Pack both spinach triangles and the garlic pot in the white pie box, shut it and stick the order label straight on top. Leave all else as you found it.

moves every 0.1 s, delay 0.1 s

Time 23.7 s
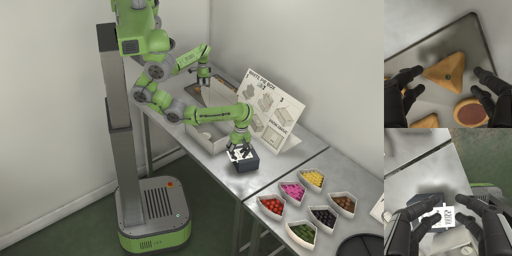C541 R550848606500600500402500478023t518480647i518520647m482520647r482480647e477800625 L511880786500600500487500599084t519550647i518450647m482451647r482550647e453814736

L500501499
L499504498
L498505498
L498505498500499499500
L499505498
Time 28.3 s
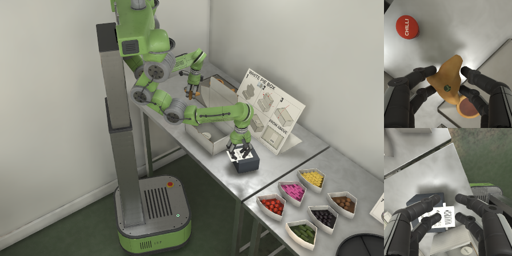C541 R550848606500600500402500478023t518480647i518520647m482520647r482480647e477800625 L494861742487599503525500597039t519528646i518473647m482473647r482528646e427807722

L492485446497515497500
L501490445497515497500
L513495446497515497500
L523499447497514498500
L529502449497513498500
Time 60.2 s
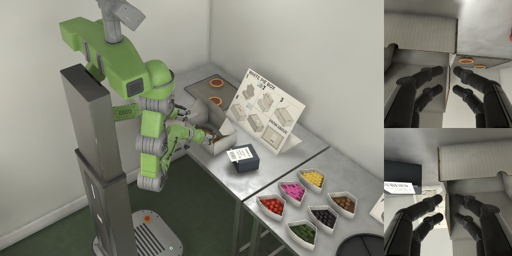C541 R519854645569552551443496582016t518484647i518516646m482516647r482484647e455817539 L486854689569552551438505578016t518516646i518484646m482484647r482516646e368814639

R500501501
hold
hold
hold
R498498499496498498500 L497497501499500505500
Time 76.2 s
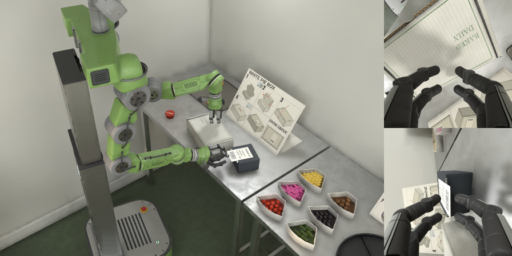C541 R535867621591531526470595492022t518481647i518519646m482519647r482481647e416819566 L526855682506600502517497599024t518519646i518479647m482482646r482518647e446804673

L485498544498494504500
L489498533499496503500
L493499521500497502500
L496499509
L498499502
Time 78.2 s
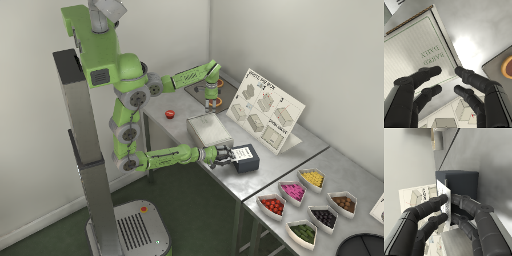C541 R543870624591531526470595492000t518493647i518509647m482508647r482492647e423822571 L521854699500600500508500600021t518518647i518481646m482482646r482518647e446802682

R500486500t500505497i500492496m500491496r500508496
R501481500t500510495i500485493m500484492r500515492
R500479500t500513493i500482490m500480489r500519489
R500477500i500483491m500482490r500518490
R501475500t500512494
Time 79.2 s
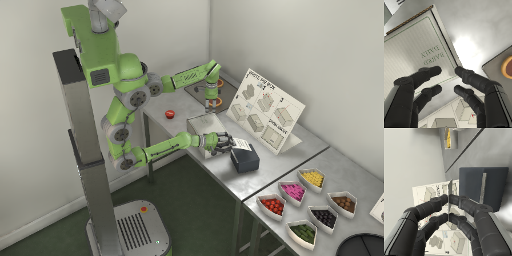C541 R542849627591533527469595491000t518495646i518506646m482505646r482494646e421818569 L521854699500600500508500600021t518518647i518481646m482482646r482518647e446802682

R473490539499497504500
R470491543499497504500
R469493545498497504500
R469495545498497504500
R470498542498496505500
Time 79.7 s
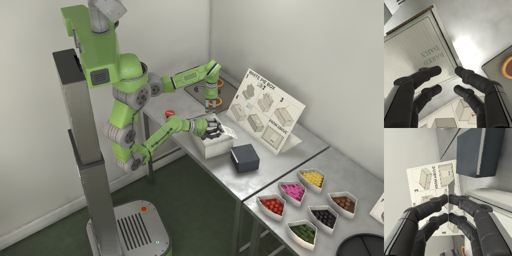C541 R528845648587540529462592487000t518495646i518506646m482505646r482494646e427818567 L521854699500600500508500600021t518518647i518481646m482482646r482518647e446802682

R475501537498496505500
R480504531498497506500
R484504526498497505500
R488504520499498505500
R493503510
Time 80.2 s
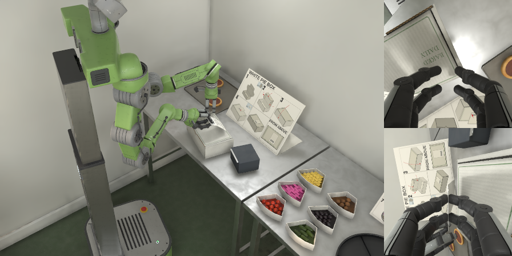C541 R517847664582548532456588482000t518495646i518506646m482505646r482494646e435819574 L521854699500600500508500600021t518518647i518481646m482482646r482518647e446802682

R497501503500499501500
hold
R500499499
R500500499
R499507498500499500500
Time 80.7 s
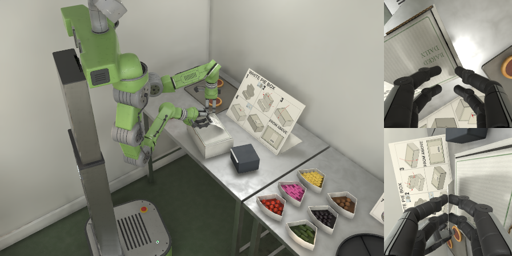C541 R516848667580550533454587481000t518495646i518506646m482505646r482494646e436819576 L520854699500600500508500600021t518518647i518481646m482482646r482518647e446802682

R498514496 L500499498
R495517495500499500500 L503500491
R493516495500499500500 L507500481500500499500
R491515495 L512500470500500497500
R491513496 L515500462500499496500
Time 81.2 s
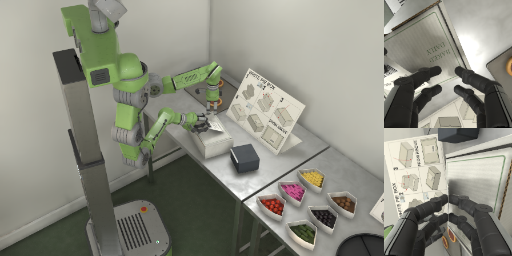C541 R514855665580550534454587480000t518495646i518506646m482505646r482494646e435820573 L523855694501600500508500600021t518518647i518481646m482482646r482518647e447802680

R492511497 L516501458500499496500
R494509497 L516502458500499496500
R496505498 L512507467
L507513478500500498500
L503517489
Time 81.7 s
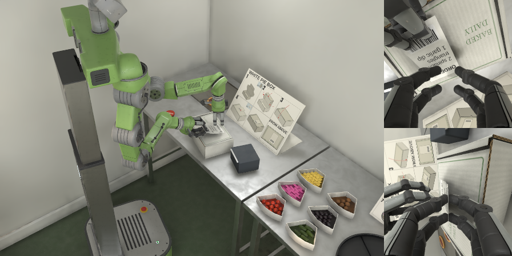C541 R511860664580550534454587480000t518495646i518506646m482505646r482494646e434820571 L531857675506600501507499600021t518518647i518481646m482482646r482518647e450802673

L499519495
L498517499
L498514500
L499508500
hold
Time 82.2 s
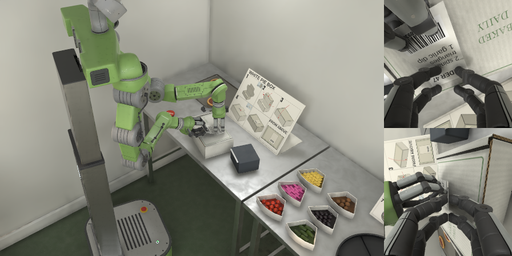C541 R511860664580550534454587480000t518495646i518506646m482505646r482494646e434820571 L532864673507600501507498600020t519518646i518481646m482482646r482518647e450804671

Li500500501
Lt499501501
Rt500509496i500487494m500486493r500513494
Rt500503499i500496498m500495498r500505498
Rt500499500i500501500m500501500r500499500
Rt500499500i500501500m500501500r500499500 Lt499501501i500500502
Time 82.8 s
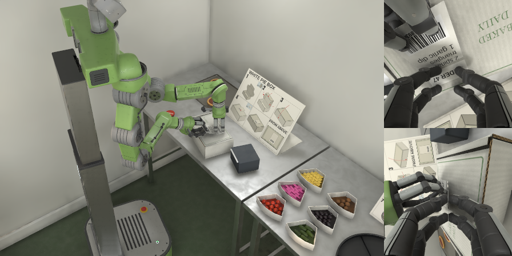C541 R511860664580550534454587480000t518494646i518506646m482506646r482494646e434820571 L532864673507600501507498600020t519518646i518482646m482482646r482518647e450803671

Rt500498500i500501500m500502500r500498500
Rt500498500i500502500m500502500r500498500 Lt499501501i500499502
Rt500495500i500505500m500506500r500494500
Rt500495500i500505500m500507499
Rt500495500m500507499r500495500
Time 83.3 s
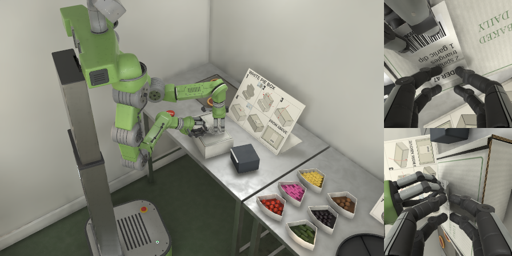C541 R511860664580550534454587480003t518491646i518510646m482510647r482491646e434820571 L532864672507600501507499600020t518519647i518483646m482482646r482518647e451803671

Li500497501
Ri500501500
R498499500
R497499499
R496499499m500498499 Li500497502
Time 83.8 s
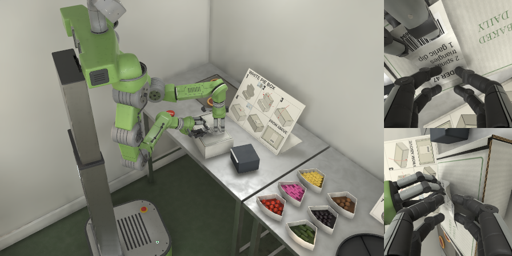C541 R511860664580550534454587480012t518486646i518514646m482518647r482486646e434820571 L532864673507600501507499600020t518518646i518482646m482482646r482518647e451803671

R495499499m500497499
R495498499m500496499
R495498498 Lt499502501
R495498498m500495498
R494498498
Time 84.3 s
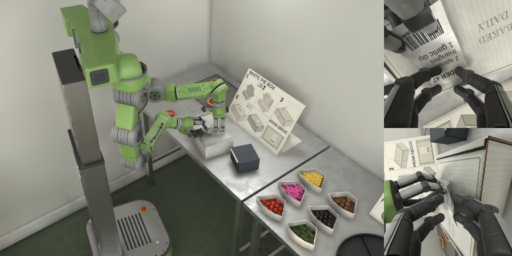C541 R510859664580550534454587480012t518486646i518514646m482517648r482486646e434820570 L532864673507600501507499600020t518518646i518482646m482482646r482518647e451803671

R494497498 Li500496502
R494497498m500495497
R493498498
R493498498
R495498499m500501500
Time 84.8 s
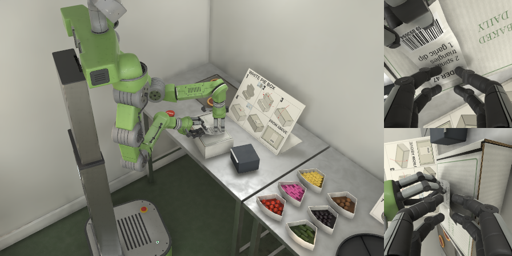C541 R508859663580550534454587480012t518486646i518514646m482513646r482486646e434820569 L532864673507600501507499600020t518518646i518482646m482482646r482518647e451803671

R498499499m500502501
R498500499 Li500495502
R498499499
R497499499m500501501
R497499499
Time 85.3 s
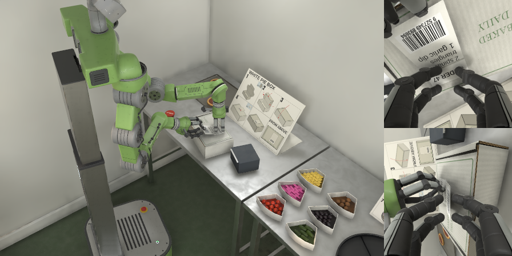C541 R506858662580550534454587480012t518486646i518514646m482514646r482486646e434819568 L532864673507600501507499600020t518518646i518482646m482482646r482518647e450803671

R496499499
R496499499
R496499498 Lt500503501i500494502
R495498497
R492498497 Li500494503
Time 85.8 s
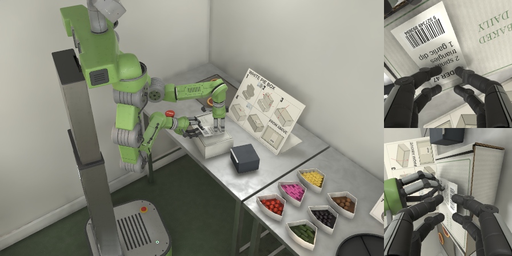C541 R504858661580550534454587480012t518486646i518514646m482515647r482486646e434819566 L532864673507600501507499600020t518518646i518482646m482482646r482518647e451803671

R491498496 L497507501
R494498497 Lt500503502
hold
Li500493503
hold
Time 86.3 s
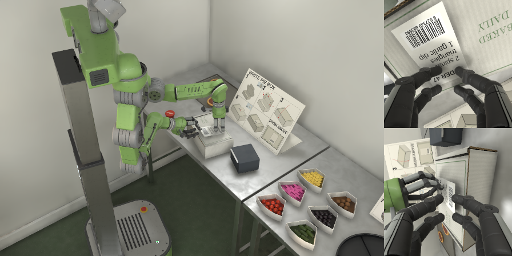C541 R501857660580550534454587480012t518486646i518514646m482515647r482486646e434819564 L532864673507600501507499600020t518518647i518482647m482482646r482518647e450803671

Lt500503501i500493502
hold
R500500501
R500501501 Li500493502
R500501501
Lt500504501
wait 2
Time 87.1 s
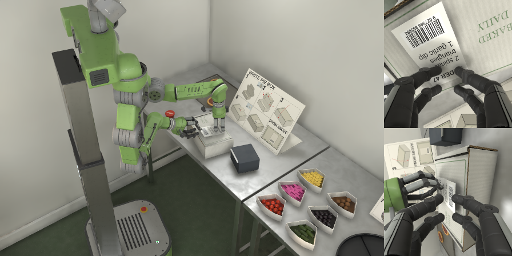C541 R501857660580550534454587480012t518486646i518514646m482515647r482486646e434819564 L532864673507600501507499600020t518518647i518482646m482482646r482518647e450803671

R493507497 L497507501500499501500
R486516494 L497507501500499502500i500492503
R483526493 L497507500500500503500
R484532494 L497506500500500504500
R491534497 L497506501500500504500
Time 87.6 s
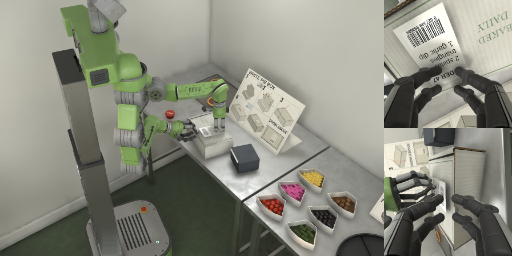C541 R497863658580550534454587480012t518486646i518514646m482515647r482486646e435819562 L532864673505600501506499600020t518518646i518482646m482482646r482518647e452802671

R499531500 L497506501500500504500t500504501
R506522503
R509512504 L496506500500500502500i500492502
R506504503 L494506499
L490506498t501501501m500500501
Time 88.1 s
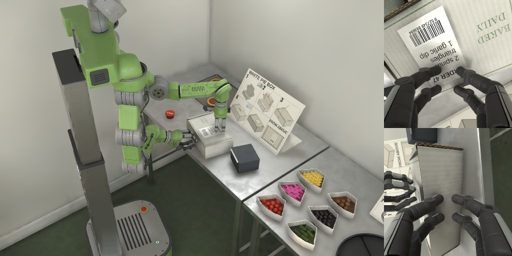C541 R497876658580550534454587481012t518486646i518514646m482515647r482486646e435820565 L532864673500600501507499600024t518521647i518481647m482481646r482518646e455800671

L485506496500500500500t501500501
L482506494t501499500i500495501
L479507493500500500500
L478507492t500498500i500495502
L477507492500500500500
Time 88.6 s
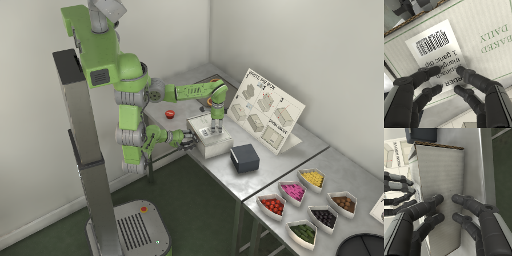C541 R497877658580550534454587480012t518486646i518514646m482515647r482486646e435820565 L527864671501600501507499600025t519521647i518480647m482482647r482519646e449804671

L477507492t500498500i500496502m500498501
L477507492t500499499i500497501
L478507492i500497501m500498500
L479506492i500497501
L481506493500500500500
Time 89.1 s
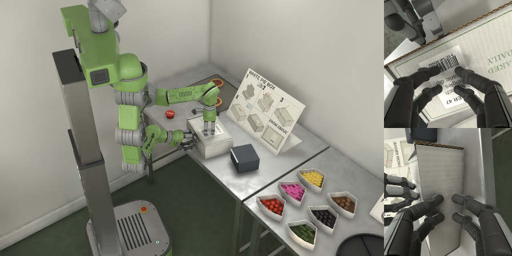C541 R497877658580550534454587480012t518486646i518514646m482515647r482486646e435820565 L517865667502600501506499600022t519518647i518480647m482483646r482518646e439809669

L484506495500500499500i500497502m500497501
R499499499 L487504497500500499500i500497502
R495496495 L492494498
R491491490 L496483502t500504501i500493502m500495501r500504501
R486486484 L499473515500500502500t500509501i500491500m500491500r500509501
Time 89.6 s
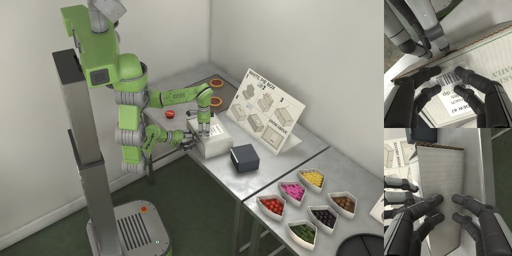C541 R497876658580550534454587480012t518486646i518514646m482515647r482486646e435820564 L511864664504600501506499600023t519518646i518480648m482480647r482519647e433812669

R483483481 L497471530t500509500i500493498r500509500
R482482480 L496473541500500502500i500497498m500495499
R483483481 L495477547i500499499
R486487485500500500500 L495479549
R491491491 L495481546500500501500
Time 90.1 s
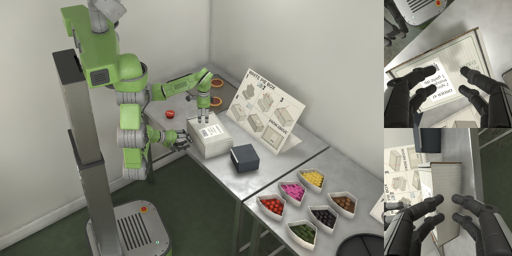C541 R488868648579550534454587480012t518486646i518514646m482515647r482486646e437816553 L510851680501600500506500600040t519528647i518472646m482472647r482528647e435807674

R496496495 L496485534
L498490521
L499495510
R499500500
hold
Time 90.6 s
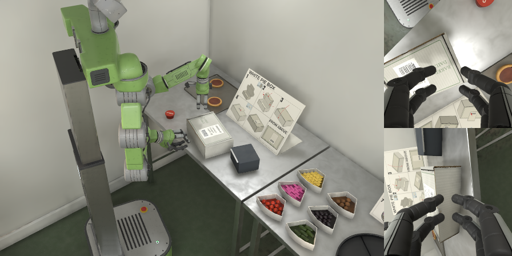C541 R486865646579550534454586480012t518486646i518514646m482515647r482486646e438815549 L509844696500600500506500600040t519528646i518472646m482472646r482528647e437803679

hold
hold
hold
R498499500
hold
hold
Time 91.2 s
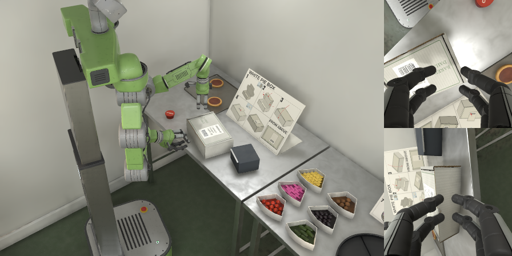C541 R486865646579550534454587480012t518486646i518514646m482515647r482486646e438815550 L509844696500600500506500600040t519528646i518472646m482472646r482528647e437803679

hold
hold
hold
hold
hold
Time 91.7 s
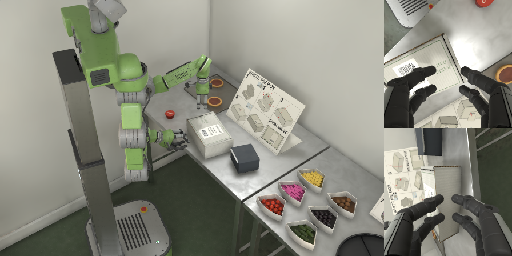C541 R486865646579550534454587480012t518486646i518514646m482515647r482486646e439815550 L509844696500600500506500600040t519528646i518472646m482472646r482528647e437803679

hold
hold
hold
hold
hold
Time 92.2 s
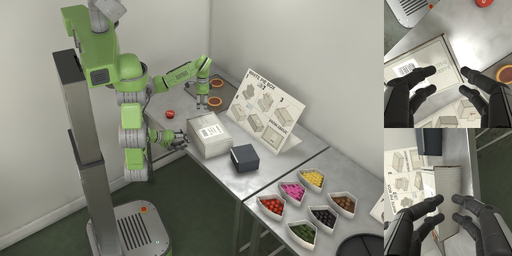C541 R486865646579550534454587480012t518486646i518514646m482515647r482486646e439815550 L509844696500600500506500600040t519528646i518472646m482472646r482528647e437803679

done
